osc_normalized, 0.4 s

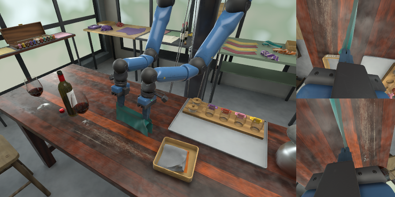R 634 -143 149, 13 1 -99, 99 1 13, 2. L 634 34 151, 13 0 -99, -99 0 -13, 2. Base. Camera 1130 426 724, -64 -49 -59, -60 80 -1

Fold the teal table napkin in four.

[0.006, 0.000, 0.000, 0.000, 0.000, 0.000, 0.89, 0.005, 0.000, 0.000, 0.000, 0.000, 0.000, 1.00, 0.000, 0.000, 0.000]
